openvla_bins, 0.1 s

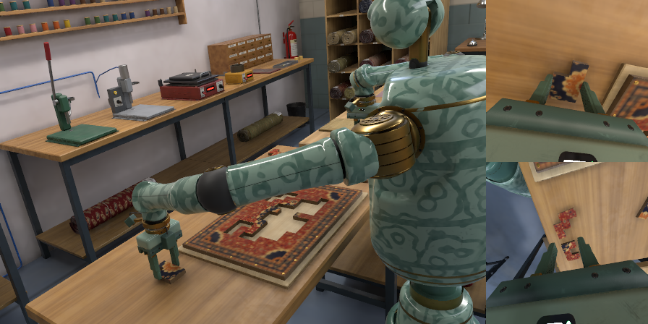R 429 -86 1464, 12 93 36, -81 -11 58, 41. L -202 281 1106, 12 93 36, 61 -35 71, 54. Base. Camera 1511, -12 -93 -36

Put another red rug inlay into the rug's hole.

128 128 128 128 128 128 94 128 125 127 128 128 128 102 128 128 128
